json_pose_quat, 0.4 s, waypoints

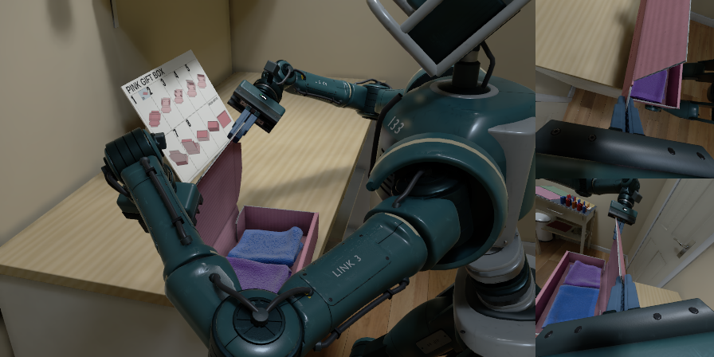R 448 -62 1044, 13 93 -33, 82 8 57, 2. L 433 224 985, 5 -51 -86, -100 -10 0, 2. Base. Camera 42 874 1441, 31 -84 -44, -94 -33 -2
{"right": {"position": [0.448, -0.062, 1.044], "rotation": [0.221, -0.414, -0.702, -0.535], "gripper": 0.002}, "left": {"position": [0.433, 0.224, 0.985], "rotation": [0.179, 0.714, -0.647, 0.198], "gripper": 0.002}, "base": [0.000, 0.000, 0.000]}

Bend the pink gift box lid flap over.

{"right": {"position": [0.443, -0.063, 1.039], "rotation": [0.119, -0.331, -0.716, -0.604], "gripper": 0.000}, "left": {"position": [0.433, 0.225, 0.985], "rotation": [0.178, 0.715, -0.647, 0.196], "gripper": 0.000}}
